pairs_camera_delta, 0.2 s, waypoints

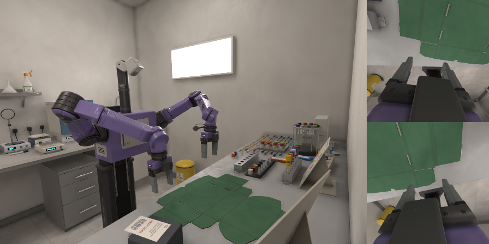R -87 268 842, 9 98 19, -70 20 -68, 72. L 138 171 1056, -1 100 10, -71 6 -70, 76. Base. Camera 1262, -4 -99 -14

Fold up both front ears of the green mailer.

R: position x=+2 y=+32 z=+6 grip=-9 | L: position x=+1 y=+52 z=+8 rotation rx=-0.1 ry=+0.0 rz=+0.1 grip=-9
